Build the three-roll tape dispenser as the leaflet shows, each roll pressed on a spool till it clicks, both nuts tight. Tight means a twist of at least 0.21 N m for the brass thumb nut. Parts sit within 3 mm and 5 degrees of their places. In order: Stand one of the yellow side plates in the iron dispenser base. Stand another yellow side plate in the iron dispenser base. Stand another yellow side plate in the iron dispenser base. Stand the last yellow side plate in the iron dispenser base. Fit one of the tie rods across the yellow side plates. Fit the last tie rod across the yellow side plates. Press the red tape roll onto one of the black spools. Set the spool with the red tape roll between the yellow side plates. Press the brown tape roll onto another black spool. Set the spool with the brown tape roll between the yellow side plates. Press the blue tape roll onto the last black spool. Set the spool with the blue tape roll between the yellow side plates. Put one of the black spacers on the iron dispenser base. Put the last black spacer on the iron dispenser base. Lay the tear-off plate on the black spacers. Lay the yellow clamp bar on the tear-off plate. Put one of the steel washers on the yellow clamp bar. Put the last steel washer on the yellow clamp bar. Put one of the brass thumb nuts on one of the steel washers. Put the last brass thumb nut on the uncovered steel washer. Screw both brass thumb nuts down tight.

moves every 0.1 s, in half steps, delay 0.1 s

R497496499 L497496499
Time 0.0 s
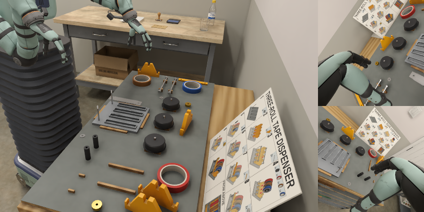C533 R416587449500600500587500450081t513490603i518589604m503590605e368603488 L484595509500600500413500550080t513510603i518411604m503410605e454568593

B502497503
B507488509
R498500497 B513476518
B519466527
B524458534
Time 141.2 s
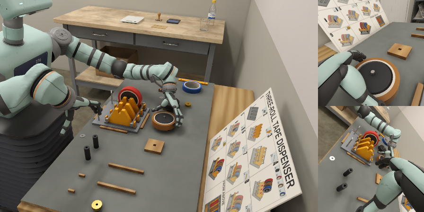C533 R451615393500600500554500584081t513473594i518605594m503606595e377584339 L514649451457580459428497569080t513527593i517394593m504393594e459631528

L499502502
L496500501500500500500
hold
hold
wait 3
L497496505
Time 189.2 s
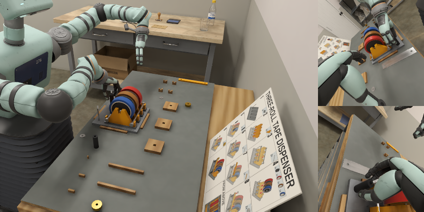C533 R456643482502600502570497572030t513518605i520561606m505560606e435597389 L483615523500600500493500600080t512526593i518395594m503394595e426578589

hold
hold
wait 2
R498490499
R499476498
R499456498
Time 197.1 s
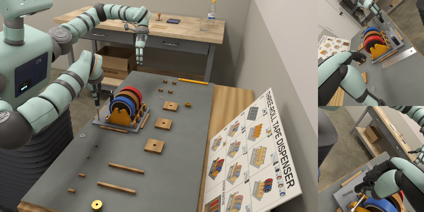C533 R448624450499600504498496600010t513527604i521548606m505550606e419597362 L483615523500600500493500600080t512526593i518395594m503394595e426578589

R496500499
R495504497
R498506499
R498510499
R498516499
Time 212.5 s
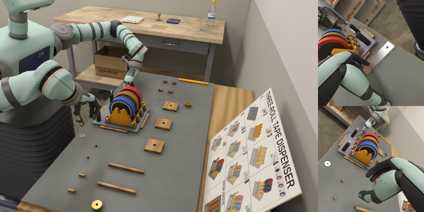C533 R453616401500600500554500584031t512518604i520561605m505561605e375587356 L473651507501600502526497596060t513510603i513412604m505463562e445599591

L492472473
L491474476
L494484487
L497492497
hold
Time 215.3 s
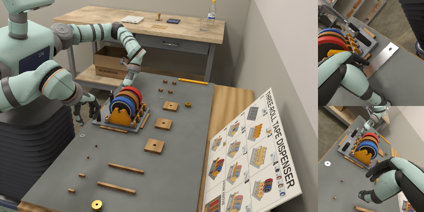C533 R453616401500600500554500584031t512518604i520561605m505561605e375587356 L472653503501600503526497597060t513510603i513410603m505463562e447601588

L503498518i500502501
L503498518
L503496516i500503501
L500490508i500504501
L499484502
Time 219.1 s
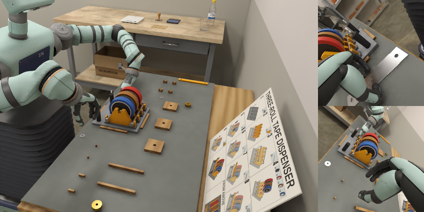C533 R453616401500600500554500584031t512518604i520561605m505561605e375587356 L470657498500600500525500597019t513483590i514439591m505463562e448604586

Li501504501
Li501504501
Li500505500
Li500505500
Li500505500
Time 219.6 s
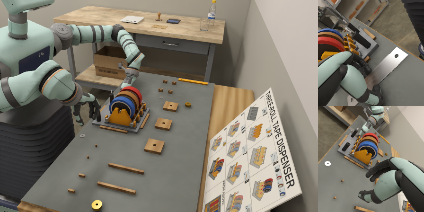C533 R453616400500600500554500584031t512518604i520561605m505561605e375587356 L470657498500600500525500597020t513487591i515444592m505463562e448604586

Lt500498500i500501500
Lt500496499i500503498m500500498
Lm500500497
Lt500496500i500504499
Li501505499m500500497
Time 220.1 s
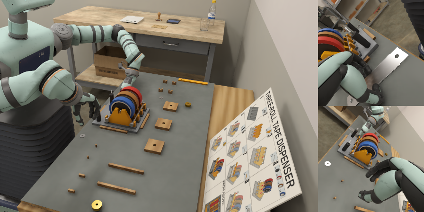C533 R453616401500600500554500584031t512518604i520561605m505561605e375587356 L470657498500600500525500597017t513484590i515446591m505463560e448604586

Lt500496499m500500497
Lt500496498i501507497
L498494501t500495498m500500497
L498488501
L498482501t501494497i502509496m500500498
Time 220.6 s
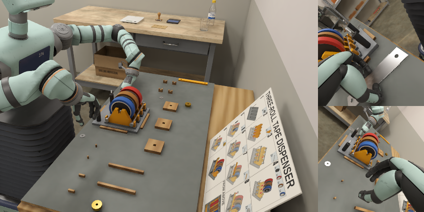C533 R453616401500600500554500584031t512518604i520561605m505561605e376587356 L470656498500600500525500597016t514483592i514445592m505463556e448604586

L498478501t500494497m500500498
L498474501
L498474501
L498482501m500499498
hold
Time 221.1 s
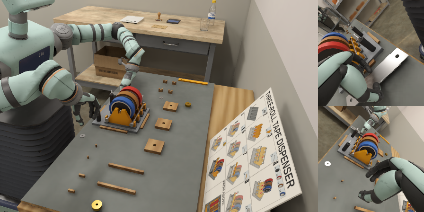C533 R453616401500600500554500584031t512518604i520561605m505561605e375587356 L470651498500600500525500597015t514482592i515445592m505463554e448601586

hold
hold
L498476501
L498456499500498500500
L493446492500488500500
L489442483501476502500
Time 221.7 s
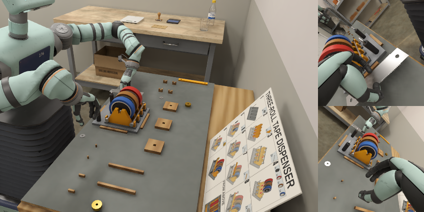C533 R453616401500600500554500584031t512518604i520561605m505561605e375587356 L470647498500600500525500597016t514482592i515445592m505462552e448598587

L485444477499468502500
L486450475499466502500
L486454475501466502500
L484458474501464502500
L484466474500464500500
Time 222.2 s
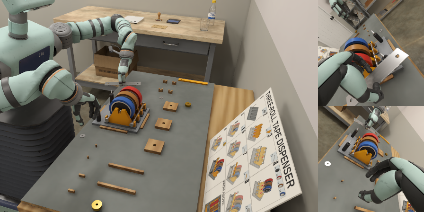C533 R453616401500600500554500584031t512518604i520561605m505561605e375587356 L467632492498600500496500600016t514482592i515445592m505462552e448589585

L484474475500466500500e507468481
L484480475499466502500e508472479
L484484475499464502500
L484488475501464502500
L484490474501466502500
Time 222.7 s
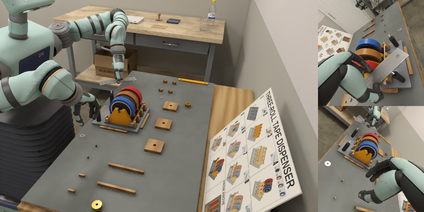C533 R453616401500600500554500584031t512518604i520561605m505561605e376587356 L463626485497600500463499593016t514482592i515445592m505462552e450581580

L486488473498466501500
L484488475498464501500
L484492475499464502500
L484494475499464502500
L484498475498464501500
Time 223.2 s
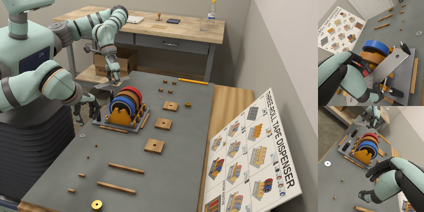C533 R453616401500600500554500584031t512518604i520561605m505561605e375587356 L459625477496600498434498575016t514482592i515445592m505462552e454575570

L484500475500466500500
L484500475500466500500
L484500475498464501500
L484500475498464501500
L485502477498466501500
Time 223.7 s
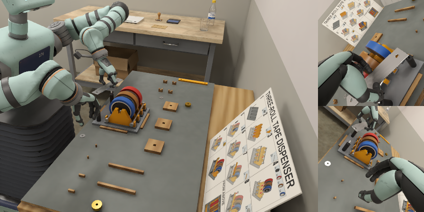C533 R453616400500600500554500584031t512518604i520561605m505561605e375587356 L455625470496600496413498549016t514482592i515445592m505462552e456568555

L486508481498472501500
L490516486498478501500
L494522493500488500500
L496524499500496500500
L497514503
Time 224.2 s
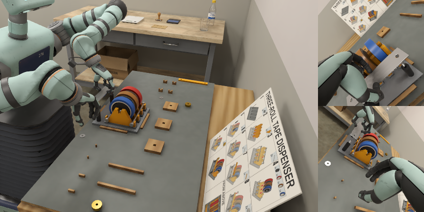C533 R453616400500600500554500584031t512518604i520561605m505561605e376587356 L453629465496600494404498527016t514482592i515445592m505462552e456565542

L499502502t498495496i501509496
hold
hold
L499508502502498499500
L499518504504498501500
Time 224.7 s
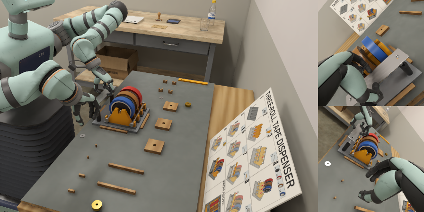C533 R453616400500600500554500584031t512518604i520561605m505561605e375587356 L453632464496600494404498527015t513482592i515444593m505462552e456566541

L499512504
hold
hold
hold
L496496501497496497500
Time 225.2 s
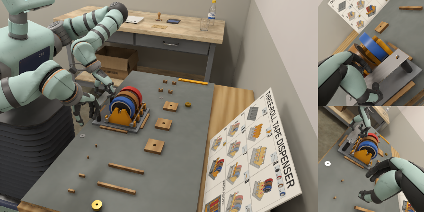C533 R453616400500600500554500584031t512518604i520561605m505561605e375587356 L453635465496600496404497526015t513481592i515444593m505462552e457567540

L496496501494494493500
hold
hold
hold
L499500502
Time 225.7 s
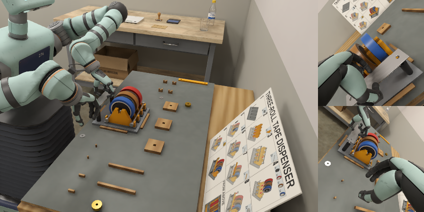C533 R453616400500600500554500584031t512518604i520561605m505561605e375587356 L453635465499600493403500524015t513481592i515444593m505462552e456566539

L499502502499498498500
L499504502
L499504502
L499504502
L499504502
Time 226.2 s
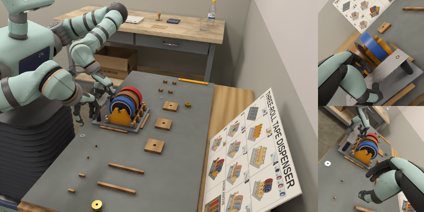C533 R453616400500600500554500584031t512518604i520561605m505561605e375587356 L453636465500600493403501523015t513481592i515444593m505462552e457567538

hold
hold
hold
L496498501500500492500
L494502502497500484500
L495502504496502480500
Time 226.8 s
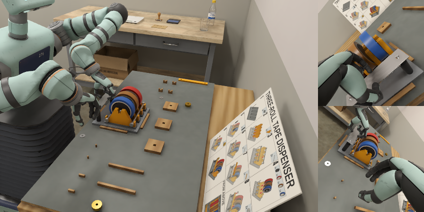C533 R453616401500600500554500584031t512518604i520561605m505561605e375587356 L453637465502600493403503523015t513481591i515444593m505462552e457567537

L497502503496502480500
L495502504498500486500
L495502504498500492500
L499502502499500496500
L502502501
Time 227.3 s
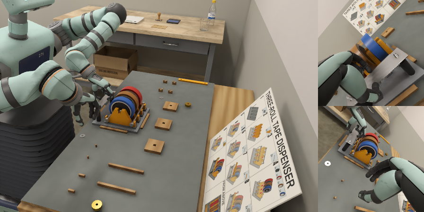C533 R453616400500600500554500584031t512518604i520561605m505561605e376587356 L453638465516598490404518523015t513481591i515444593m505462552e456567533

L499500502
L494498502
L498498501
L502498499
L498498501
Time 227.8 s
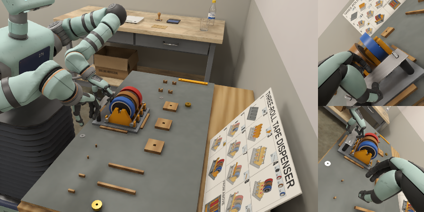C533 R453616400500600500554500584031t512518604i520561605m505561605e376587356 L453639465516598490404518523015t513481591i515443593m505462552e456567532

L494498502
L498498501
hold
L499498502498500494500
L497498503497500490500
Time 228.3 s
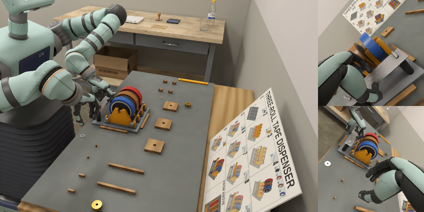C533 R453616401500600500554500584031t512518604i520561605m505561605e376587356 L453640465516598490404518523015t513481591i515443593m505462552e456568532

hold
L499498502t500497498
hold
hold
Li501508496
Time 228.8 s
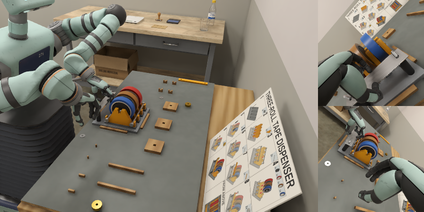C533 R453616400500600500554500584031t512518604i520561605m505561605e376587356 L453640465520597489405522523015t513481591i515444593m505462552e456568531

Lt500499499i500503499
Lt500501500i500499500
Lt500502500i500498500
Lt500503500i500497500
Lt499505500i499493500m500501502
Lt500505499i499493499m500500505
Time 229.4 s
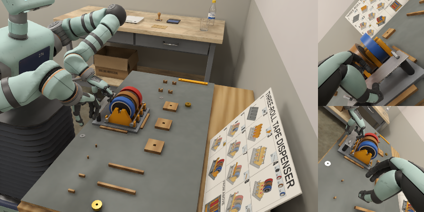C533 R453616400500600500554500584031t512518604i520561605m505561605e376587356 L453640465520597489405522523018t513483591i515442593m505462552e456567531

Lt500502500m500500505
Lt501500500m500500505
Lm500500505
L497496503t500499499m500501504
L495486504m500501503
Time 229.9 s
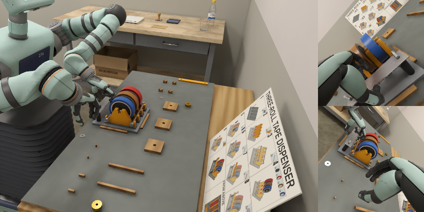C533 R453616400500600500554500584031t512518604i520561605m505561605e376587356 L453640465520597489405522523024t513486591i514435592m505463559e456567531

L491472505
L485456506m500500501
L483442505
L487430504
L493424504
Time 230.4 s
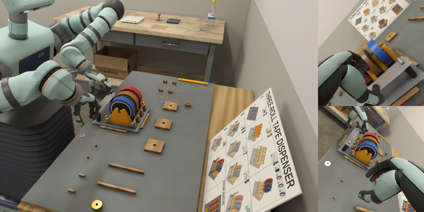C533 R453616400500600500554500584031t512518604i520561605m505561605e375587356 L450631465520597489405523523023t513485590i514435592m505463562e453560533

L497434503
L499450502
L499472502
hold
hold
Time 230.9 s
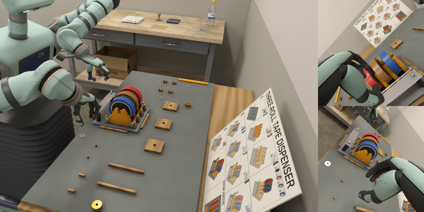C533 R453616400500600500554500584031t512518604i520561605m505561605e376587356 L449617466520597489405522523023t513485590i514435592m505463562e448552538

B501500500
B509500500
B523500500
B534500500
B539500500
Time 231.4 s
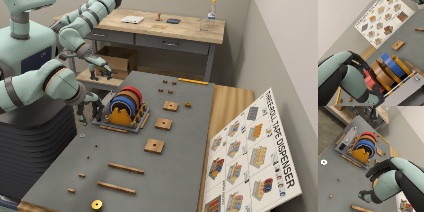C533 R458615399501600500554499584031t512518604i520561605m505561605e380588355 L455616464521597489405523523023t513485590i514435592m505463562e453552537

B535500500
B523500500
hold
hold
hold
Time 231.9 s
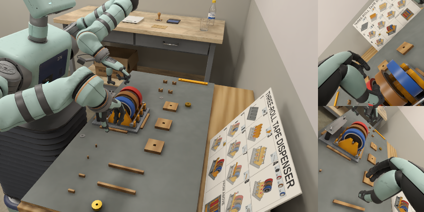C533 R472616396500600500554500584031t512518604i520561605m505561605e393587351 L468617461520597489405522523023t513485590i514435592m505463562e467551533

hold
hold
hold
hold
hold
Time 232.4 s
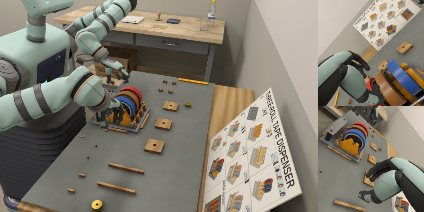C533 R472616396500600501554500584031t512518604i520561605m505561605e394588351 L469617461520597489405522523023t513485590i514435592m505463562e467552534

hold
hold
Lt500501501
Lt501503505i500496506m500500507
Lt501510512i502487512m499493524
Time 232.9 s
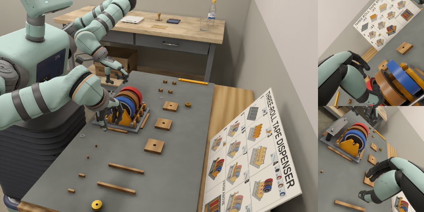C533 R471616396500600500554500584031t512518604i520561605m505561605e394587351 L468617461520597489405522523024t513486591i514435592m505463562e467552534

Lt501519513i503480512m499471539
Lt501522508i504481506m500452535
Lt499515502i505490501m501459521
Li504496500m501472505
Lt498503499m501486500
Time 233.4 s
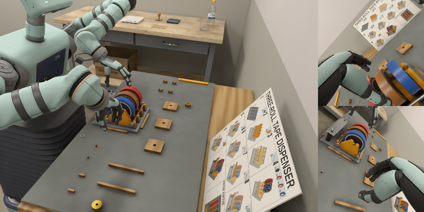C533 R471616396500600500554500584031t512518604i520561605m505561605e394587351 L468617461520597489405522523079t514508604i518412604m505421606e467552534

hold
hold
R479496508 L511498516500494500500t500491501i500506501m500504500
R458496514 L526498532501486502500t500485502i500511501m500511500
R439496518 L541498548501476504500t500483501i500514501m500512500
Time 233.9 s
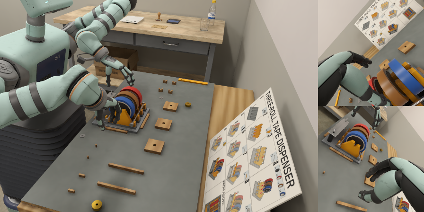C533 R468616397500600500554500584031t512518604i520561605m505561605e392587351 L470617463520597490404522520080t513506604i520414605m505413605e467552535

R427494522 L553500559501470504500t500486500i500512500m500512500
R433496522 L561504565501468504500t500488500i500511500m500512500
R451496517 L565508570501466504500t500493500i500511500m500512500
R473498508 L567516572501464504500t500493500i500510500m500512500
L569520569501464504500t500495500i500505500m500505500
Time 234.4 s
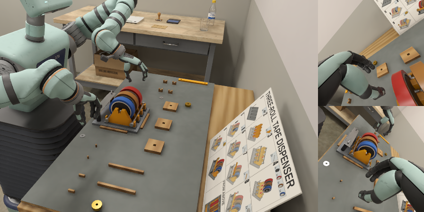C533 R453615401501600500554500584031t512518604i520561605m505561605e377580351 L486619480518598496402517491042t513488604i520433606m505432605e467553547

L569520569501464504500t500499500i500501500m500502500
L567520572501464504500t500496499i500503499m500502499
L565522572501464504500t500499500i500502500m500502500
L565522570499466504500t500497500i500503500
R499496502 L567522570499466504500t501493499i500504499m500504499
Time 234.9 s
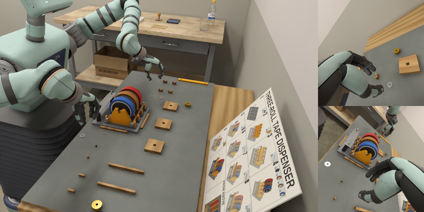C533 R453616401500600500554500584031t512518604i520561605m505561605e376579351 L505626499513599502410513459032t513483604i520438605m505437605e468559558

R499496502 L567522572499464504500t500500501i501500500m500501500
L567522572499464502500t500502500i500499500
L567522572499464502500
L567520570499466502500t500502500
L567522570499466502500m500499500
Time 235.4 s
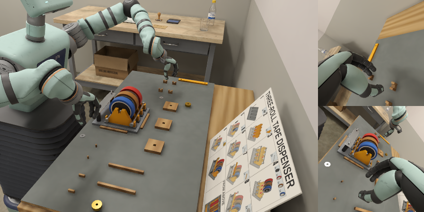C533 R453615401500600500554500584031t512518604i520561605m505561605e376579351 L523633518507600504428508431031t513483604i520439605m505439605e469565563

L567522570497466503500
L567522570496466501500
L565522572496464501500
L565522570496464501500
L564520567498468501500
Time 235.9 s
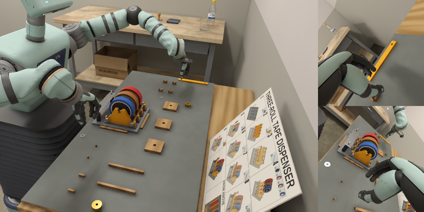C533 R453615401500600500554500584031t512518604i520561605m505561605e376579351 L542639538502600502455502411032t513483604i520439605m505438605e473574562

L560518561498470501500
L548514548498476501500
L531510535498482499500
L514504519
L502498506501498498500
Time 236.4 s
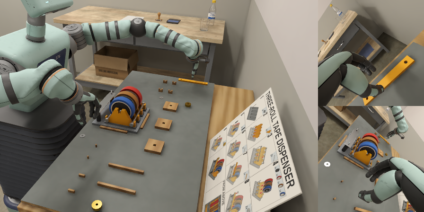C533 R453616401500600500554500584031t512518604i520561605m505561605e376579351 L555644551499600499477499403032t513483604i520439605m505438605e478585552

L498496501
hold
hold
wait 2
R499496502 L496496499
hold
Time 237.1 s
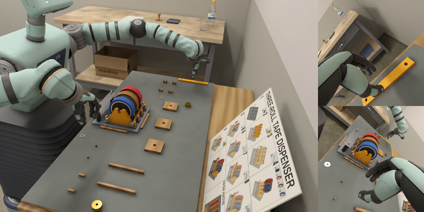C533 R453616401500600500554500584031t512518604i520561605m505561605e376579351 L556644551500600500477500403032t513483604i520439605m505438605e479586551

hold
hold
L496510501
L496522501500502500500
L496528501
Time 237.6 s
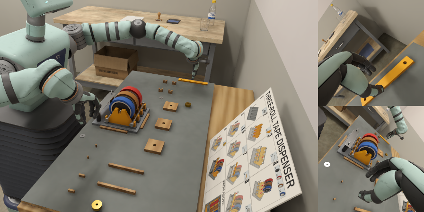C533 R453615401500600500554500584031t512518604i520561605m505561605e376579351 L555646551500600500476500403032t513483604i520439605m505438605e479587551

L496528501
L496522499
L496516499
L496508501
hold
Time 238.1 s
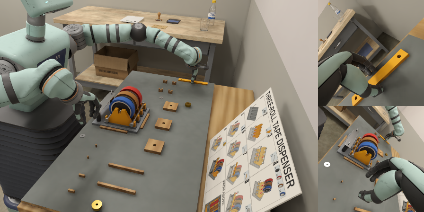C533 R453615401500600500554500584031t512518604i520561605m505561605e376579351 L555653551500600500476500403032t513483604i520439605m505438605e479591551

hold
Lt500495500i500505500m500505500
hold
hold
Lt500495500i500505500m500505500
Lt500495500i500505500m500505500
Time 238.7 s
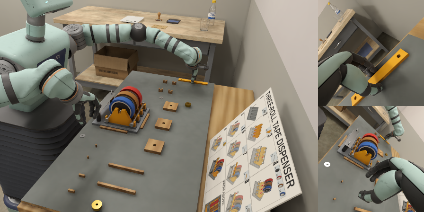C533 R453615401500600500554500584031t512518604i520561605m505561605e376579351 L555653551500600500476500403024t513480605i520443605m505443605e479591551

Lt500495500i500505500m500505500
Lt500494500i500505500m500505500
Lt500498500i500501500m500505500
Lt500496499i500501500m500501500
Lt501491498i500503499m500502499
Lt501486496i499506498m500504497
Lt501485496
Lt501485496i499507498m499506498
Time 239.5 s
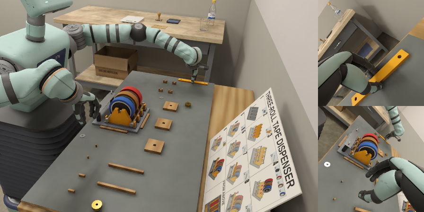C533 R453615401500600500554500584031t512518604i520561605m505561605e376579351 L555653551500600500476500403016t513477605i520448606m506448605e479591551

Lm499506498
L496490501
L496474501
L485460492500506500500
L462454472500516500500
